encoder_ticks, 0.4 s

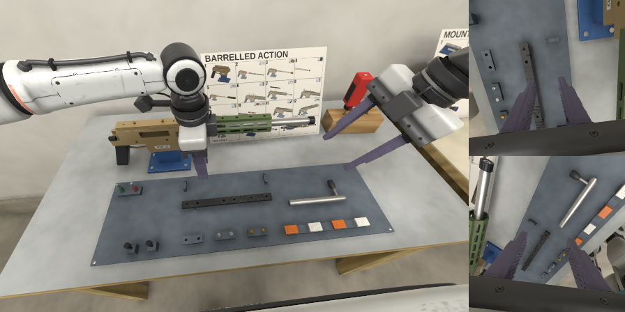R joints 102 79 -92 122 106 -77 -69, 399 -265 1023, 16 34 -92, -91 -32 -28, 66. L joints 91 19 -94 94 91 -87 -15, 450 42 933, 0 0 -100, 100 0 0, 38. Torso joints 380. Base. Head -6 51. Camera 146 -8 1344, 63 -6 -78, -10 -99 0
3210,2947,1004,3431,3251,1175,1260,66,3086,2267,981,3115,3079,1062,1872,38,380,0,0,2048,1981,2627

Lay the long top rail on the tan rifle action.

3210,2947,1004,3431,3251,1175,1260,66,3021,2219,942,3159,3011,1111,1972,38,380,0,0,2048,1981,2627
